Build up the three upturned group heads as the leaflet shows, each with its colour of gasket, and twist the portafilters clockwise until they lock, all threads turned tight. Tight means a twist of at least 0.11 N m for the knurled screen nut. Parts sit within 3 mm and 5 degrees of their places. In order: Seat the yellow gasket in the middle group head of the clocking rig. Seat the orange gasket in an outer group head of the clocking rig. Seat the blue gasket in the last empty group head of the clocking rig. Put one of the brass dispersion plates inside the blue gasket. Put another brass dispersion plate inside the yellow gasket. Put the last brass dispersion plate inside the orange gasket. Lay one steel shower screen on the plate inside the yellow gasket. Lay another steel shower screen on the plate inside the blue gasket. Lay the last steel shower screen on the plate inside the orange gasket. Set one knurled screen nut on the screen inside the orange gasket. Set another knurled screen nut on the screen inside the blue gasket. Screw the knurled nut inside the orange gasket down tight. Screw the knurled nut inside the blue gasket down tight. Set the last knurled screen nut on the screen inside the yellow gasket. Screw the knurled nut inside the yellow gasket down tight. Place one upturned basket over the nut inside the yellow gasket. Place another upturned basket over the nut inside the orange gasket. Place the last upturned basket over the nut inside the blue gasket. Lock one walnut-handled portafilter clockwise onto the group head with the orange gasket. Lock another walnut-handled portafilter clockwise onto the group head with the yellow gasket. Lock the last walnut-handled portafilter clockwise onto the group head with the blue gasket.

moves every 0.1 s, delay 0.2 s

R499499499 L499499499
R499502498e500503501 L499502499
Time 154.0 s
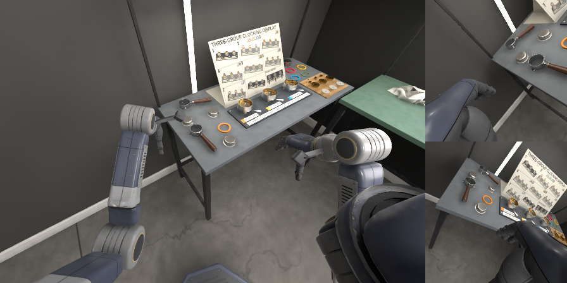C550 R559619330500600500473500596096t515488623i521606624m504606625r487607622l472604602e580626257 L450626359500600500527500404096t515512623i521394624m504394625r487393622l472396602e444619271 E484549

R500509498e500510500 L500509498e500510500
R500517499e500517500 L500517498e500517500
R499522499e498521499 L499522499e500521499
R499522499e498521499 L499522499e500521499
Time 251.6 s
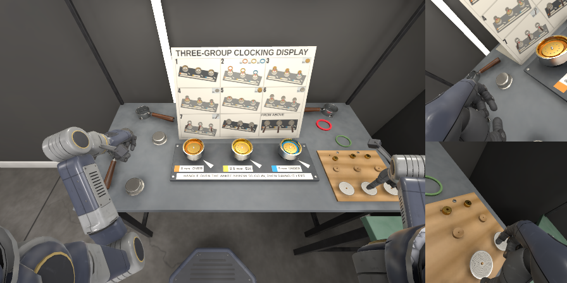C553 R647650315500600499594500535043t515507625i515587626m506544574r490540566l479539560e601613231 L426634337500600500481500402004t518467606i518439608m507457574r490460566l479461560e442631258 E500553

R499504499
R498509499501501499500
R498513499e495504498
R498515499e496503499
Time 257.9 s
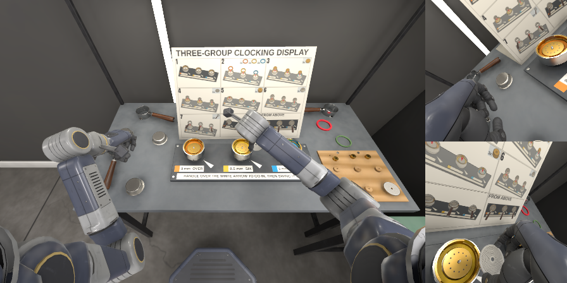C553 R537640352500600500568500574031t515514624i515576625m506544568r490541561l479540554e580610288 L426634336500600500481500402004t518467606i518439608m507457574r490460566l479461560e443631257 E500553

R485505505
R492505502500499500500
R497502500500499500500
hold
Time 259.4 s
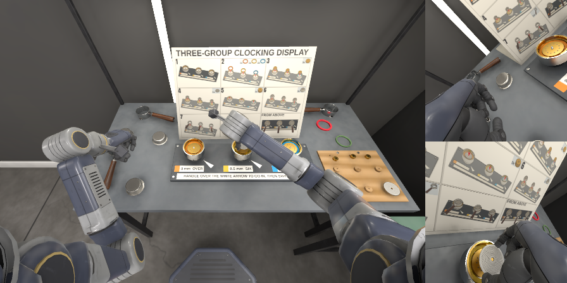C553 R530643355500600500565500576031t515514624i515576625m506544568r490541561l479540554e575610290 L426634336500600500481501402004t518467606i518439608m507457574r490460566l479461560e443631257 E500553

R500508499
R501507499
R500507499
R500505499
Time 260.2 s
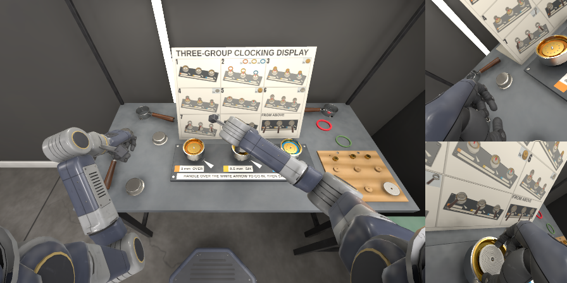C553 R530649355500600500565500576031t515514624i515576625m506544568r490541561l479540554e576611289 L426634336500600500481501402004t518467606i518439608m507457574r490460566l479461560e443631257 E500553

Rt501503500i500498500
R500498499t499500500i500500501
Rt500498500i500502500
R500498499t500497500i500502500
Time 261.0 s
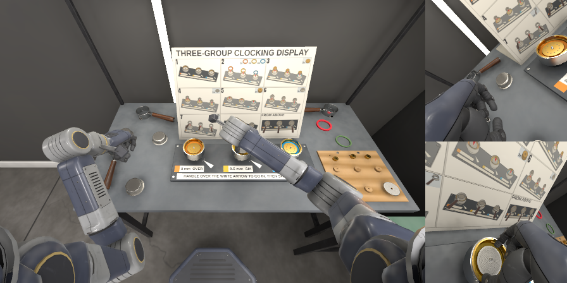C553 R530648355500600500565500576034t515513624i515579625m506544568r490541561l479540554e575611289 L426634336500600500481501402004t518467606i518439608m507457574r490460566l479461560e443631257 E500553

R513483494500502500500t500496500m500500505r500500503l500498503
R526484488500505500500r500500503
R538489483500506500500m500500502l500500502e522503483
R546493480499507500500m500500501r500500502
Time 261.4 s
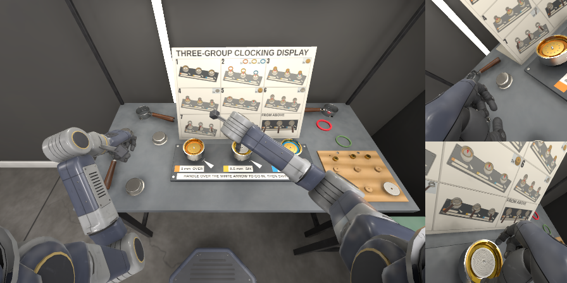C553 R534642354500600500566500575043t515506624i515586625m506543572r490541563l478539557e579611288 L426634336500600500481501402004t518467606i518439608m507457574r490460566l479461560e443631257 E500553

R549496479499507500500m500500501l501500502
R549498479500507500500r500500502e522508467
R549499479500507499500e521506466
R549499479499507499500e517505466
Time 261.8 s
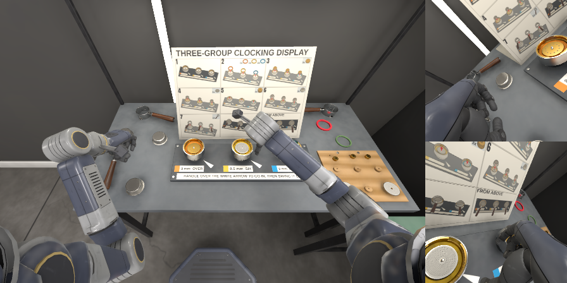C553 R553639345499600500574500568043t515507624i515586625m506543574r490541565l479539559e589614274 L426634336500600501481501402004t518467606i518439608m507457574r490460566l479461560e443631257 E500553

R548499479500508500500e514504465
R548500479500508500500e512503465
R549500479500507499500e509502465
R549500479500507499500e507501466
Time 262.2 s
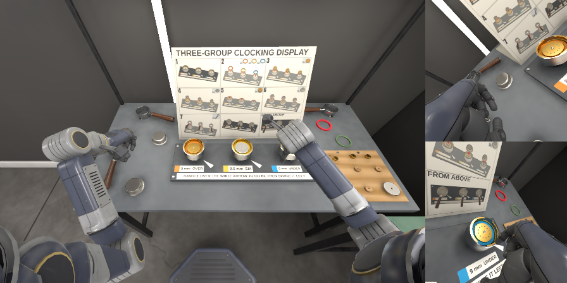C553 R575639336499600500581500559043t515507624i515586625m506543574r490541566l479538560e596616258 L426634336500600500481501402004t518467606i518439608m507457574r490460566l479461560e443631258 E500553

R548500479500507500500e506499469
R548500479499507500500e505498471
R549502479500508500500e503498473
R548504480500508500500e501499474
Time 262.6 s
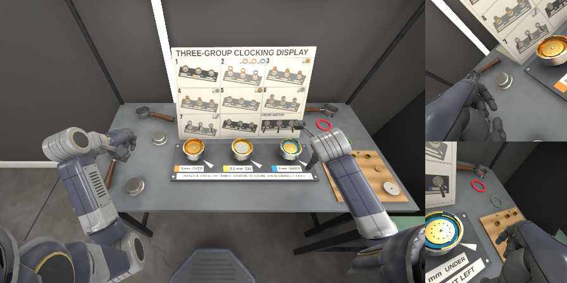C553 R597639328500600500587500550043t515507624i515586625m506543574r490541566l479538560e599616243 L426634336500600500481501402004t518467606i518439608m507457574r490460566l479461560e442631258 E500553

R544508481500507499500e499499477
R539511482500506499500
R531515486500505500500
R522517490500504500500
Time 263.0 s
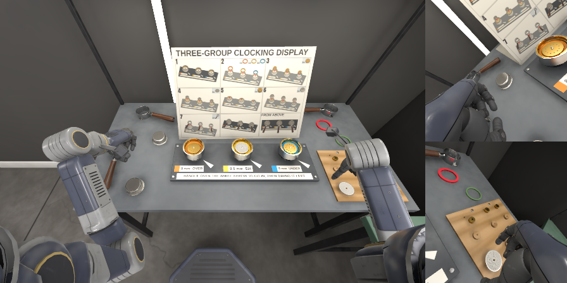C553 R617642319500600500592500540043t515507624i515586625m506543574r490541566l479538560e598616233 L426634337500600501481501402004t518467606i518439608m507457574r490460566l479461560e442631258 E500553

R512515494500503499500
R504511497500502499500
R501506498
hold
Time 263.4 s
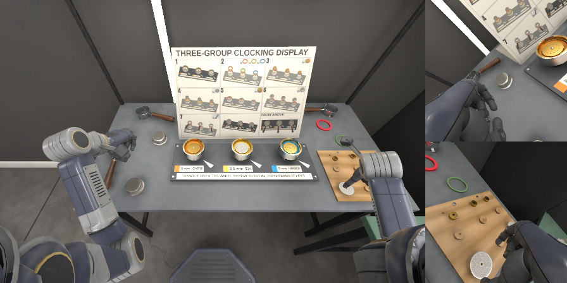C553 R626649316500600500594500535043t515507624i515586625m506543574r490541566l479538560e595617230 L426634337500600500481500402004t518467606i518439608m507457574r490460566l479461560e442631258 E500553

hold
hold
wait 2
R498499500
hold
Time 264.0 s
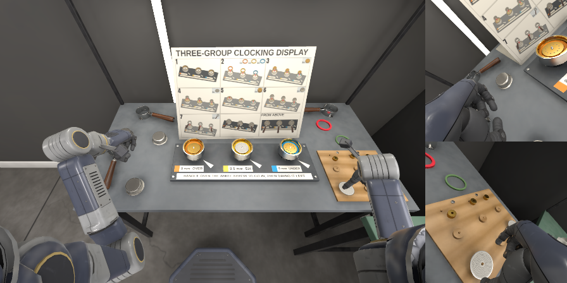C553 R626650315500600500594500534043t515507624i515586625m506543574r490541566l479538560e595617230 L426634337500600500481501402004t518467606i518439608m507457574r490460566l479461560e442631258 E500553

hold
hold
R499504498
R499510497501501500500
R499514497501501499500e495503496
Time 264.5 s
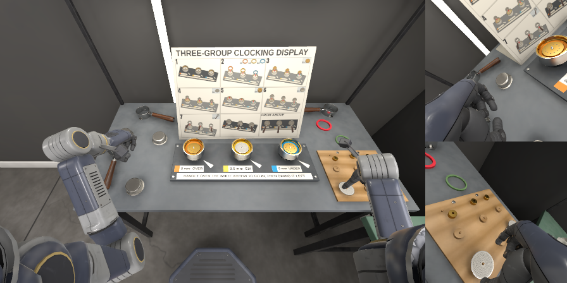C553 R626650316500600500594500534043t515507624i515586625m506543574r490541566l479538560e595618229 L426634337500600500481501402004t518467606i518439608m507457574r490460566l479461560e442631258 E500553

R499515498
R499514499
R500511499
R500508499
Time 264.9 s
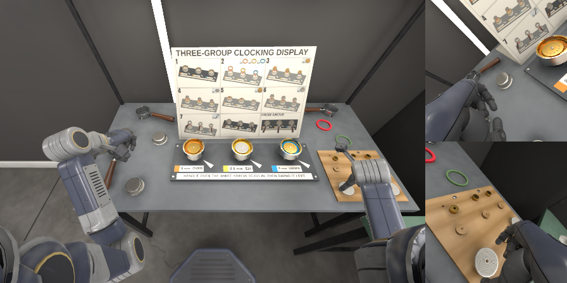C553 R625657315501600500594499534043t515507624i515586625m506543574r490541566l479538560e592619228 L426634337500600500481500402004t518467606i518439608m507457574r490460566l479461560e442631258 E500553

R499506499
R499503499
hold
hold
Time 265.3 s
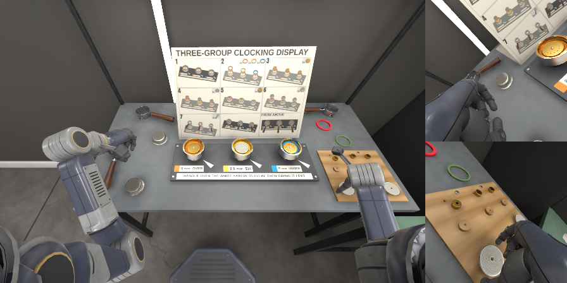C553 R625660315501600500594499534043t515507624i515586625m506543574r490541566l479538560e591620228 L426634337500600500481501402004t518467606i518439608m507457574r490460566l479461560e442631258 E500553

R500500499
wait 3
Rt500501500i500498500l500501500
Rt500505500i500494500m500500498r500500498l500501498
Rt500501500i500499500m500500501r500499500l500501500
Rt500505500i500495500m500500499r500500498l500500499
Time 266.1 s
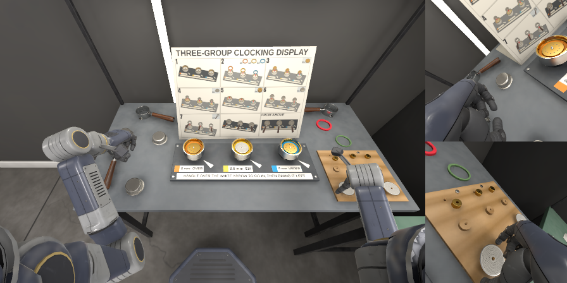C553 R626660315501600500594499534040t515508624i515584625m506544574r490541566l479539559e591620228 L426634337500600500481501402004t518467606i518439608m507457574r490460566l479461560e442631258 E500553

Rt500502500m500500501r500500501l500500501
Rt500509500i500495500
Rt500504500i500495500
Rt500504500i500495500
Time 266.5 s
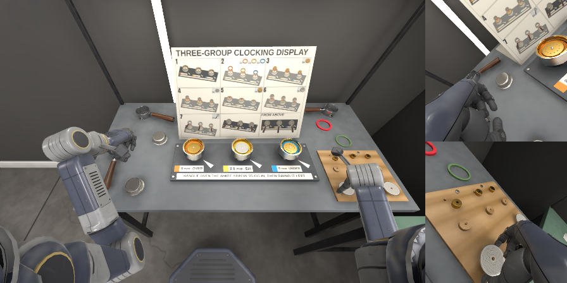C553 R626660315501600500594499534033t515513624i515579625m506543574r491540566l479539559e591620228 L426634337500600500481501402004t518467606i518439608m507457574r490460566l479461560e442631258 E500553

Rt501500500i500497500
Rt500504500i500496500m500500498r499500498l500500498
Rm500500497r500500497
Rt500506499i500495499m500500497l500500497
Rt500507499i500494499m500500497r500500497
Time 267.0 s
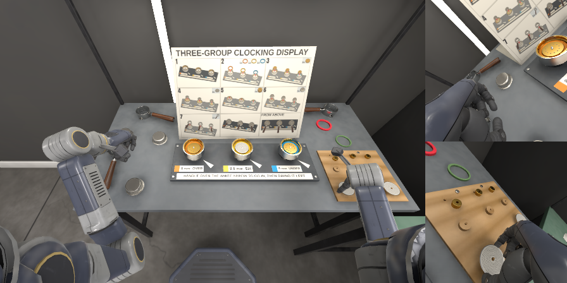C553 R626660315501600500594499534031t515514625i515577626m506544573r490541565l479539559e591620228 L426634337500600500481501402004t518467606i518439608m507457574r490460566l479461560e442631258 E500553

Rm500500497r500500497l501500498
Rt500506500m500500497l500501498
Rr500501498
R499497499
R499492499
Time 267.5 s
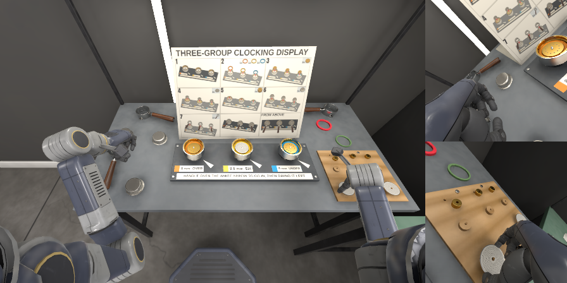C553 R626660315501600500594499534030t515515625i514577625m506544568r490541561l478540555e591620228 L426634337500600500481501402004t518467606i518439608m507457574r490460566l479461560e442631258 E500553

R500487499
R498480500500498500500
R496472502500496500500e513491503
R489467509500493500500e517489508
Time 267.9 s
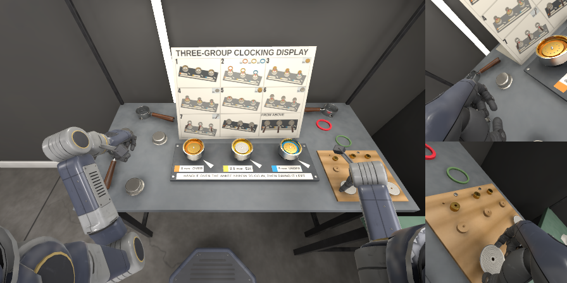C553 R625655315501600500594499535030t515515625i514577625m506544568r490541560l478540555e592619228 L426634337500600500481501402004t518467606i518439608m507457574r490460566l479461560e442631258 E500553

R479467517500491500500e517490517
R470473524500490500500e516492525
R465481529500489501500e513493530
R462489532500489501500e509494532
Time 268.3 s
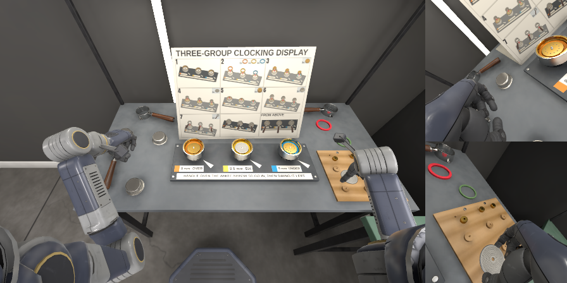C553 R617642323501600501589499546030t515515625i514577625m506544568r490541560l478540555e599615235 L426634337500600500481501402004t518467606i518439608m507457574r490460566l479461560e442631258 E500553

R461494532500489500500e506494533
R461498532500489500500e503494534
R461499532500489500500e500495534
R463500531500489500500e498495533
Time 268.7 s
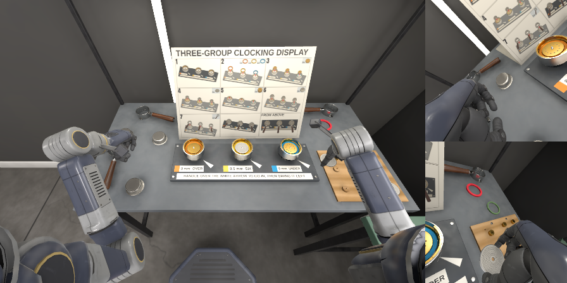C553 R600639337500600500579500561030t515515625i514577625m506544568r490541560l478540555e602612249 L426634336500600500481500402004t518467606i518439608m507457574r490460566l479461560e442631258 E500553

R465502528501490501500e497494531
R470503524501492501500
R475503520501493500500t499506499i502494500
R482505514500495500500
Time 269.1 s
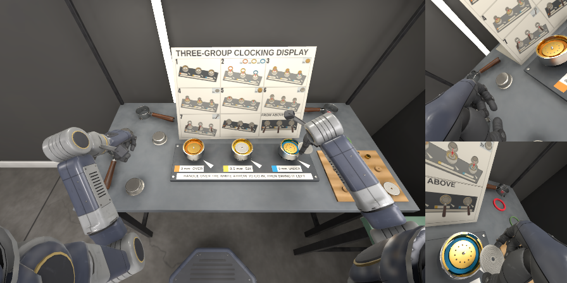C553 R585640350500600500570500572030t515515625i514577625m506544568r490541560l478540555e601610263 L426634336500600500481500402004t518467606i518439608m507457574r490460566l479461560e443631257 E500553

R489506508500496500500
R494504504
hold
hold
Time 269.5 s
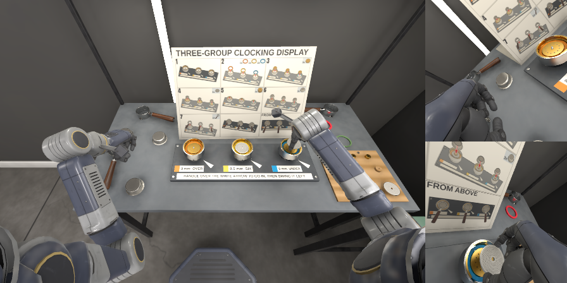C553 R579642355500600499565500576030t514515624i516577626m506544568r490541560l478540555e600609267 L426634336500600500481501402004t518467606i518439608m507457574r490460566l479461560e443631257 E500553

hold
hold
R499503499t502506500i500494499
R499507500501500500500
R499509499
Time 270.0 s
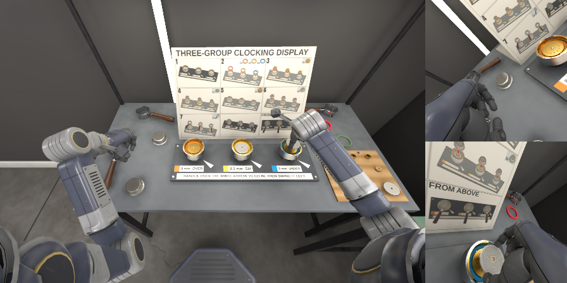C553 R579643355500600500565500576030t514515624i516577626m506544568r490541560l478540555e599610267 L426634336500600500481501402004t518467606i518439608m507457574r490460566l479461560e443631257 E500553

R500509499
R500507499
R500506499
R499505499
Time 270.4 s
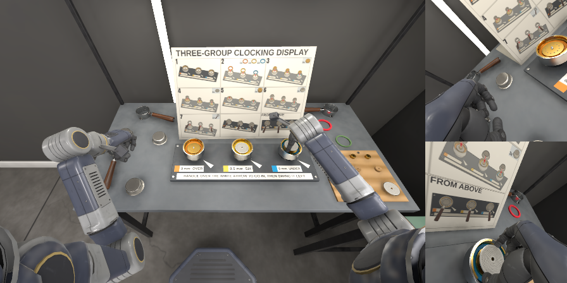C553 R579647355500600501565500576030t515515625i516577626m506544568r490541560l478540555e598611266 L426634336500600500481501402004t518467606i518439608m507457574r490460566l479461560e442631257 E500553

R499503499
R500501499
hold
hold
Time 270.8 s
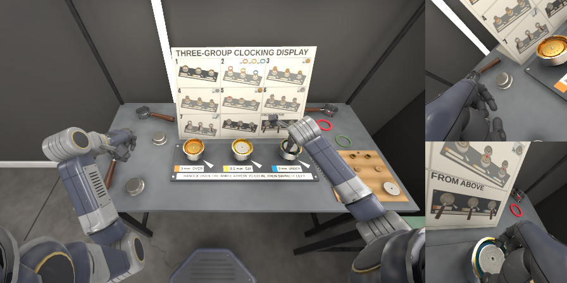C553 R579649355500600501565500576030t515515625i516577625m506544568r490541560l478540555e598612265 L426634336500600500481501402004t518467606i518439608m507457574r490460566l479461560e443631257 E500553

hold
hold
hold
R500500499
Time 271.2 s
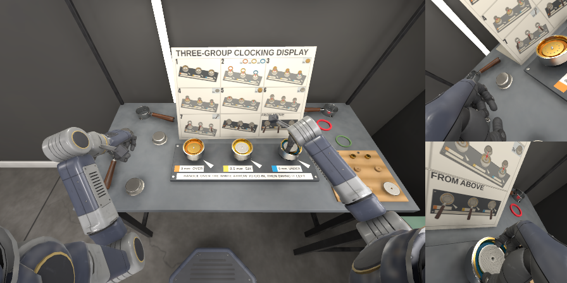C553 R579649355500600501565500576030t515515625i516577625m506544568r490541560l478540555e598612265 L426634336500600500481501402004t518467606i518439608m507457574r490460566l479461560e443631257 E500553

hold
hold
Rt500503500i500497500
R500499498t500499500i500499500
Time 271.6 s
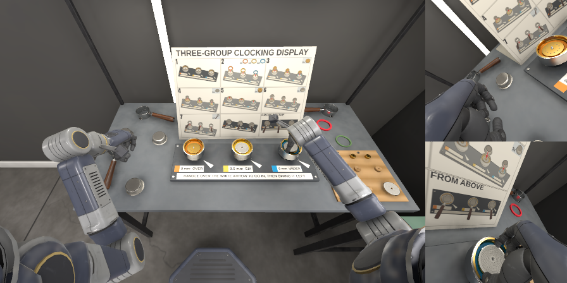C553 R579649355500600501565500576030t515515625i516577625m506544568r490541560l478540555e598612265 L426634336500600500481501402004t518467606i518439608m507457574r490460566l479461560e443631257 E500553

R500498498t500498500i500502500
Rt500497500i500503500
R499497499t500496500i500503500
R499495499t500498500i501500500
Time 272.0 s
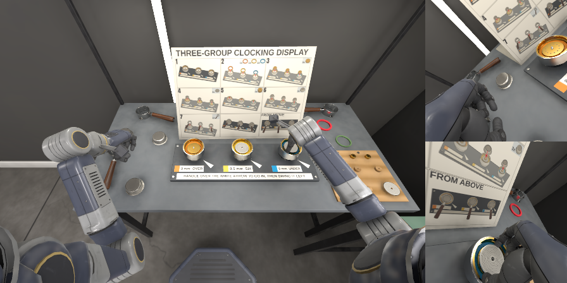C553 R579649355500600500565500576032t515514625i515579626m506544568r490541560l478540555e598612265 L426634336500600500481500402004t518467606i518439608m507457574r490460566l479461560e442631257 E500553

R499490499t500491500i500506500m500500502r500500502l500500501e504494505
R502484498t500490500m500500504r500499503l500499503
R514483493t500494500m500500505r500499504l501498503
R528484487t500500499m500500504r500499503l501499503
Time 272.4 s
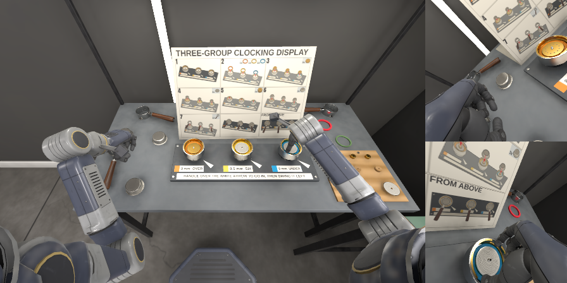C553 R580645355500600501565500576041t515507625i516584626m506543570r490541562l478540556e599610266 L426634336500600501481501402004t518467606i518439608m507457574r490460566l479461560e443631257 E500553

R539488481e514497474
R547492477r500500502e513497468
R550496476m500500501l500500501e510498465
R550498477500499500500e508497467
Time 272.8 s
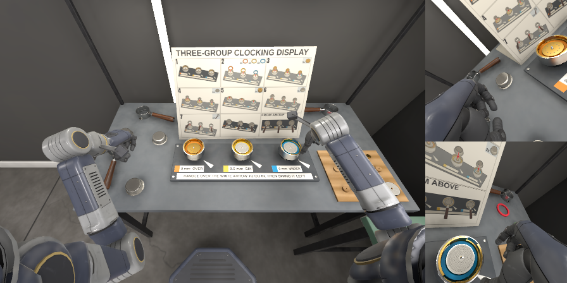C553 R596639348500600501565500576042t515507624i515586626m506543573r490540565l479539559e604609255 L426634336500600500481500402004t518467606i518439608m507457574r490460566l479461560e442631257 E500553

R550499477e506496469
R550499476e505496472
R550499476e504495475
R549499476e504494478
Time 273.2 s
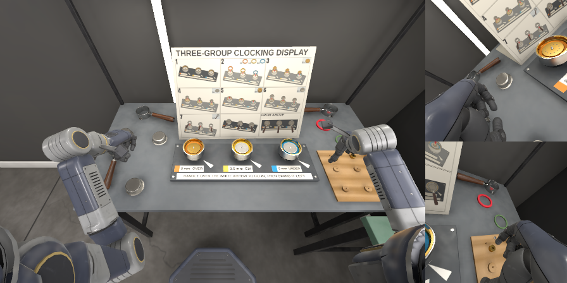C553 R618639338500600501564500577042t515507624i515586626m506543574r490540566l479539559e607608240 L426634336500600500481501402004t518467606i518439608m507457574r490460566l479461560e442631258 E500553

R549499477e504492481
R550500477e504491484
R550501476e505491486
R549503476e505492489
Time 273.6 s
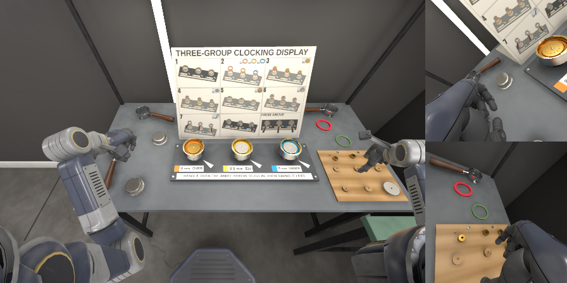C553 R641639328500600500564500577042t515507624i515586626m506543574r490540566l479539559e609605232 L426634337500600501481501402004t518467606i518439608m507457574r490460566l479461560e442631258 E500553

R546507478e504493493
R541511480e503494497
R533514484
R523517488
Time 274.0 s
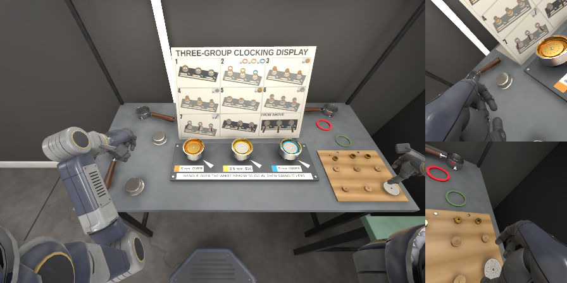C553 R661643318499600500564500577042t515507624i515586626m506543574r490540566l479539559e610601228 L426634337500600501481501402004t518467606i518439608m507457574r490460566l479461560e442631258 E500553

R512516493
R504512497
R501506498
hold
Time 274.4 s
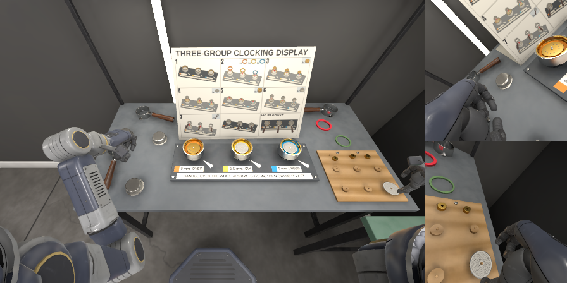C553 R668650315500600501564500577042t515507624i515586626m506543574r490540566l479539559e610602229 L426634337500600500481500402004t518467606i518439608m507457574r490460566l479461560e442631258 E500553

hold
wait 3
R498498500
hold
hold
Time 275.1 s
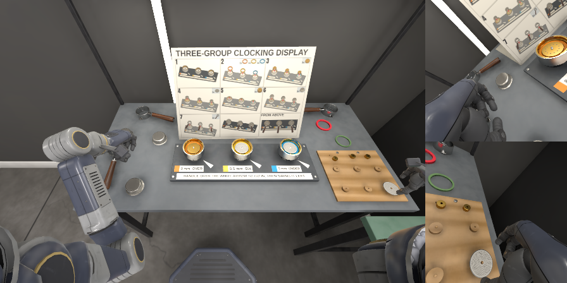C553 R668650315500600501564500577042t515507624i515586626m506543574r490540566l479539559e610603229 L426634337500600500481500402004t518467606i518439608m507457574r490460566l479461560e442631258 E500553

hold
R498504499
R498509499
R498513499
R498514499500500499500
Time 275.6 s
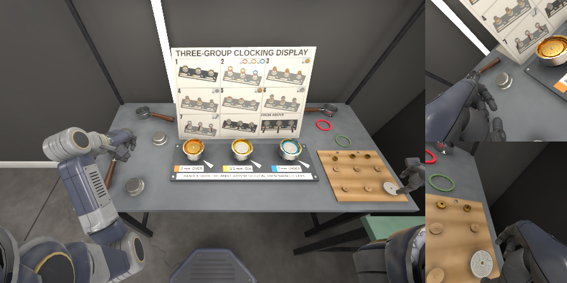C553 R668652315500600500564500577042t515507624i515586626m506543574r490540566l479539559e609604229 L426634337500600500481501402004t518467606i518439608m507457574r490460566l479461560e442631258 E500553

R499513499
R499511499
R499509499
R499506499
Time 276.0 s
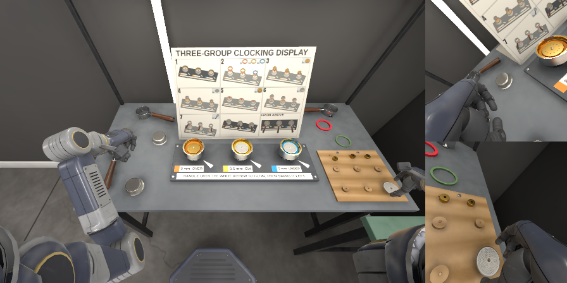C553 R668658315501600500564499577042t515507624i515586626m506543574r490540566l479539559e607606230 L426634337500600500481500402004t518467606i518439608m507457574r490460566l479461560e442631258 E500553

hold
hold
hold
R499500499
